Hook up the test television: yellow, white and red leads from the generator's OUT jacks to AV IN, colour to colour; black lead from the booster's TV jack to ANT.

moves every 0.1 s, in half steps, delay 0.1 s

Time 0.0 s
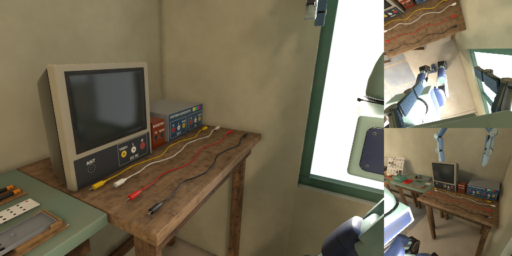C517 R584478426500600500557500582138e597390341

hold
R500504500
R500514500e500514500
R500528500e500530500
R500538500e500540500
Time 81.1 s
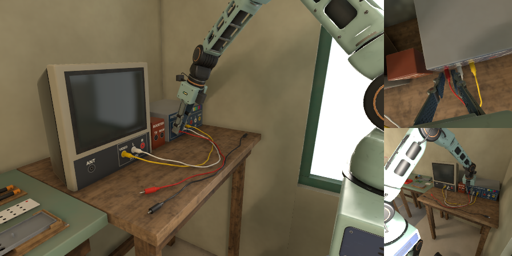C517 R489565470467592520551500586022e554450397

hold
R503496497
R509490494498500498500
R514480491
R520470487500498500506
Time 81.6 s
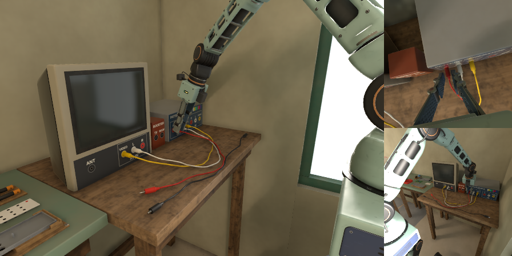C517 R490563469468593519551500586022e555449397

R520462471500492500500
R518462451500488500500
R508472424500478500500
R499484402500468500500
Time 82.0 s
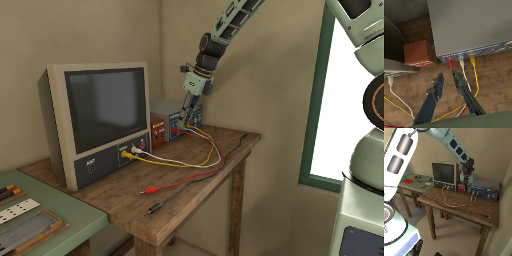C517 R494556460466593517545500589028e560443391

R491494387500462498500
R487498378500460498500
R486500374498458500500
R487502376498458500500
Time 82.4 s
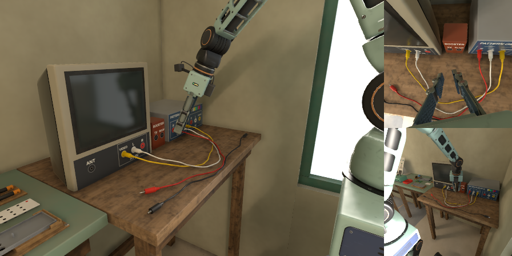C517 R492554435463593507518499598028e566436382

R487502376498458498500
R487500376500458498500
R487500376500458500500
R487502376498458500500
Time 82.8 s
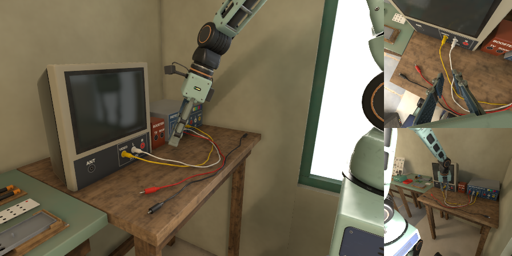C517 R489554408463593496486499599028e569432375

R485506387498462500500
R482512402498468500500
R477520425498476500500
R473530453498486498500
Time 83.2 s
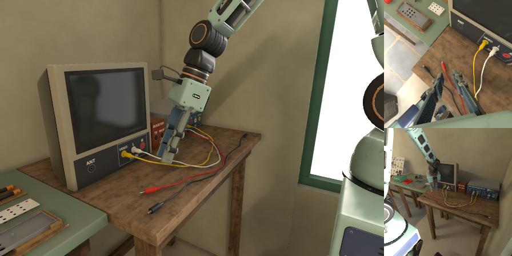C517 R485556384465593486460499592028e569431370

R474532475
R479528488
R487518495
R491510498500500502500
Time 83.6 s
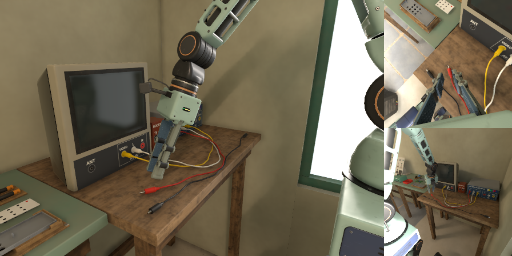C517 R480563379467593484456500590028e562434374

hold
hold
hold
R498506500500498500500
R498514502
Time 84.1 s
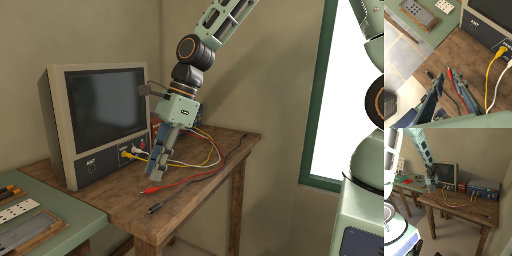C517 R479563379466593484456500590028e561435375

R497528503500496500500
R495538503500494500500
R495538503
R498530500
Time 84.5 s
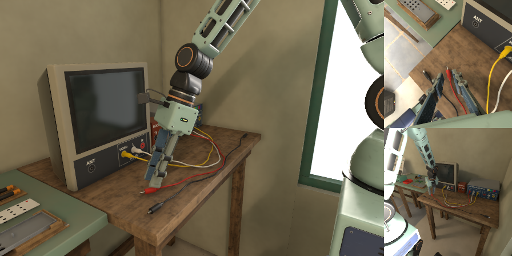C517 R478569380467593483453500588028e558438380

R500520500
R500512500
hold
hold
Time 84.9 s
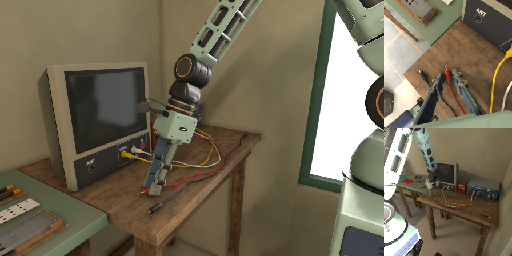C517 R478573380467593482453500588028e555440382

R500506500500500500490
R500504500500500500490
R500504500500500500490
R500504500500500500490
R500504500500500500491
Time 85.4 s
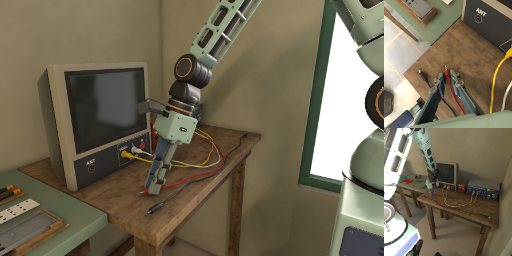C517 R478573380467593482453500588017e555440382

R500502500500500500487
hold
hold
R500498502
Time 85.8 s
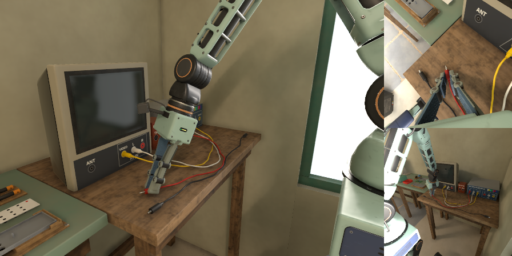C517 R478574380467593482453500588011e555440382

R502492502500502500500
R507476503500506500500
R510462506500510500500
R513454520500520498500
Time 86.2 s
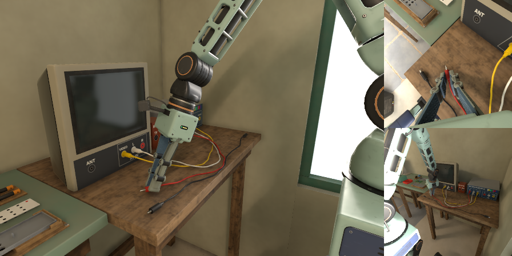C517 R479571380466593483455500589011e557439381

R513454538500530498500
R511462559500542500500
R507476578500552500500
R504484589500558500500
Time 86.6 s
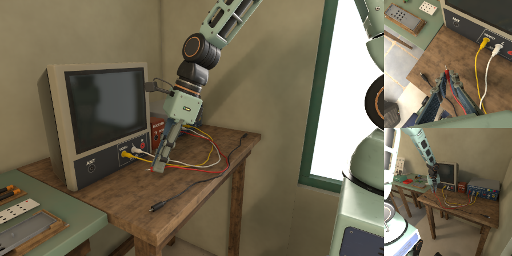C517 R481562388464593491476500597011e563433373

R501490594500560500500
R494494594500560500500
R491500586500556500500
R484510573502550500500
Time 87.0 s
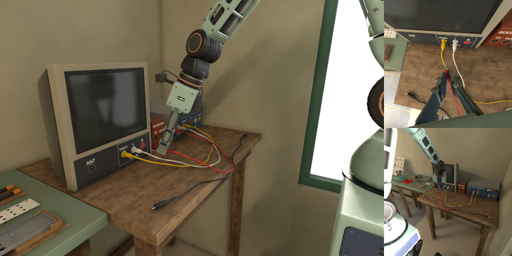C517 R482559408463593507520501598011e561433371

R477520554502538500500
R469526538502524500500
R470526523502514500500
R474518514
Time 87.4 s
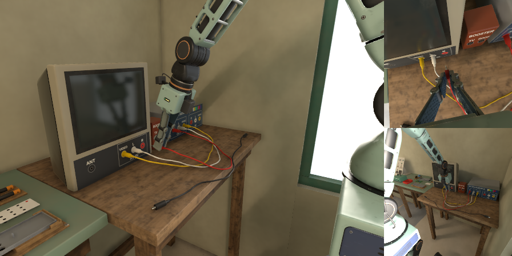C517 R477563421467593517548500588011e551437371

R480508511500502500500
R489502507
R494502501
R498500500
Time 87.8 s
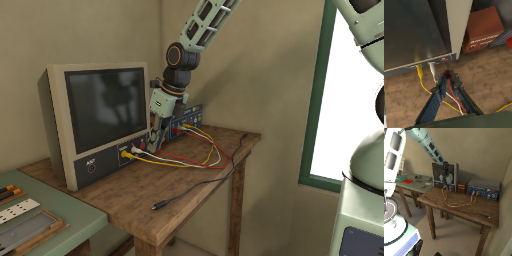C517 R473565424468593519550500586011e546440372

hold
hold
hold
R495496505
R492492510
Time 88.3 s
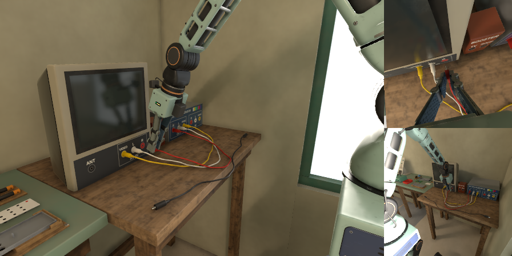C517 R472565424468593519550500586011e546440372

R490494510
R492498508
R491500506
R489500507
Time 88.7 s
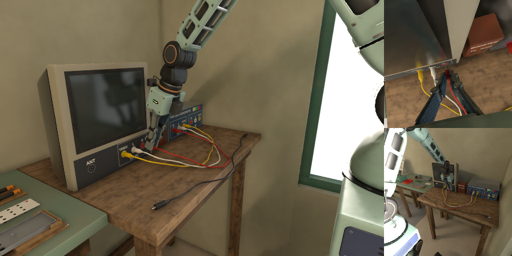C517 R470564426468593519550500586011e545441373

R489500507
R489500507
hold
hold
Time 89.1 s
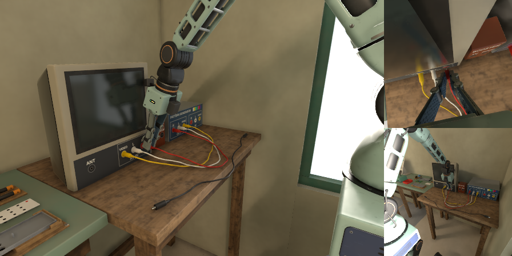C517 R468564427468593518550500587011e544442374

hold
R489498507
R482498510
R480496511
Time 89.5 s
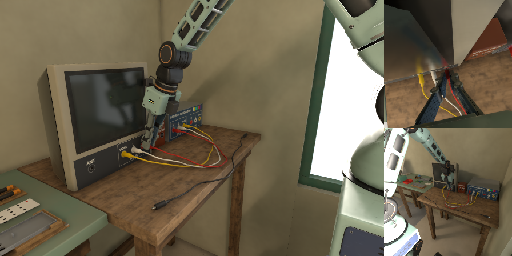C517 R467564428469593518550500586011e543443374

R480496511
R483496508
R485496507503500505500
hold
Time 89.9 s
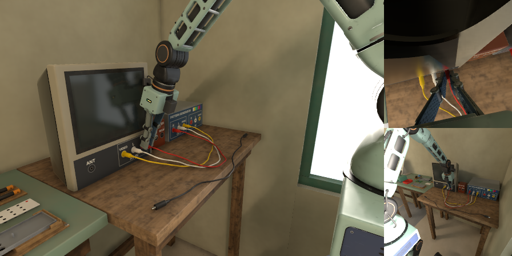C517 R467564428470594518551500586011e542444374

hold
R491498504
R496500501
R500500500
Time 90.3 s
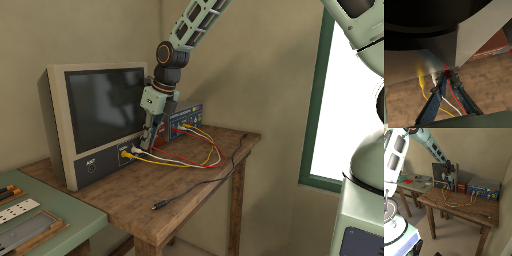C517 R467564428469593518551500586011e542443374

R503500497
R505498497
hold
hold
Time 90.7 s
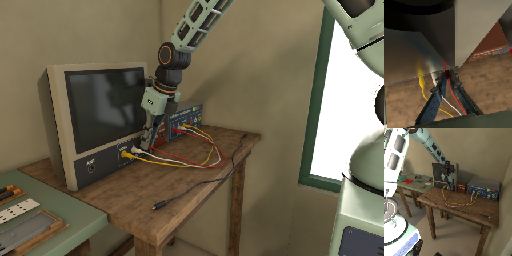C517 R467564428467592519551500586011e543443374

R500500500500500500500
hold
hold
hold
R502500500500500500510
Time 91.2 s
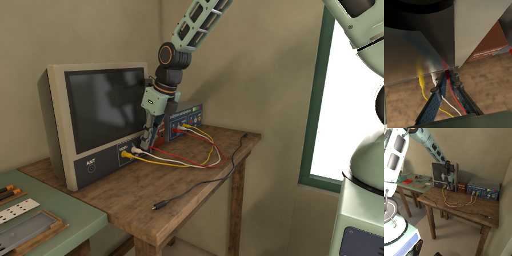C517 R467564428467592519551500586011e543443374

hold
hold
hold
hold
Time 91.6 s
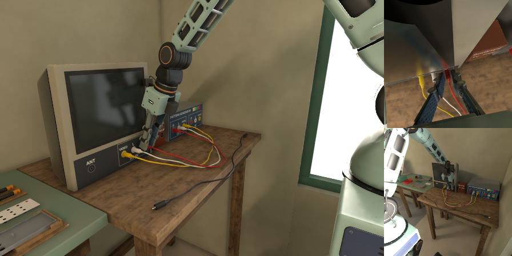C517 R467564428467592519551500586022e543443374

hold
R503496497
R507490494500500498500
R514478491
R519468485500498500506
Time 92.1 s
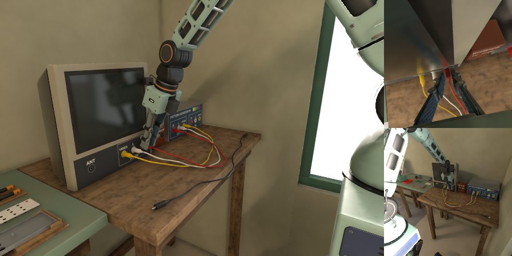C517 R468563427468593519551500586021e544442373

R525462476500490500500
R529464463500480500500
R527472449500466500500
R525484437500454500500
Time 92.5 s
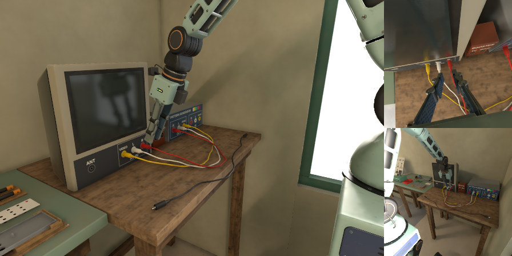C517 R474555420465592516541500591027e552436370

R523494427500446498500
R523500421500440498500
R521502419498438500500
R521500421498438500500
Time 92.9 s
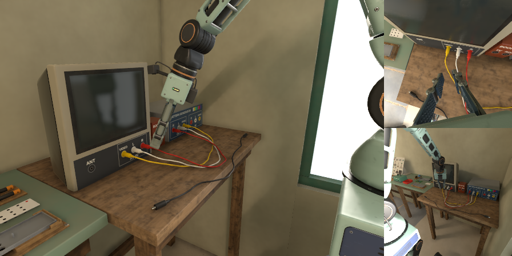C517 R479554404463593501500499600027e562433370

R523500419500438500500
R523500419500438500500
R523502419500438498500
R521502421500438498500
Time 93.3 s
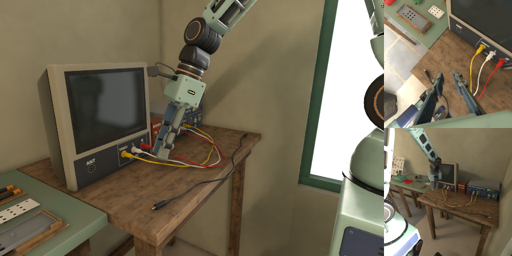C517 R483554386466593484454499589028e567431370

R518506426498444500500
R514512433498452500500
R502522444498466500500
R492530455500478500500
